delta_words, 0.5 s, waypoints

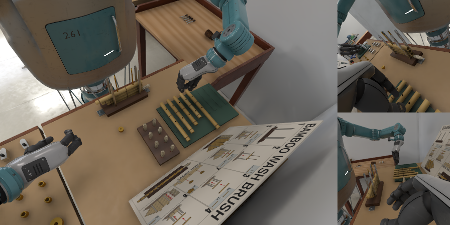R -236 453 201, -22 65 73, 96 0 29, 28, tips 15 26 124, 24 68 126, 6 68 125. L 106 495 423, -1 100 0, 94 1 35, 5, tips 15 -32 124, 16 -61 125, 6 -44 74. Base. Camera 586, 7 84 54, 100 -9 0

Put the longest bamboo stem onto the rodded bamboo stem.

Rt500500500i500500500m500500500 L right 51 down 36 near 1 ccw 13 tipright 1i500500500m500500500 B500500500
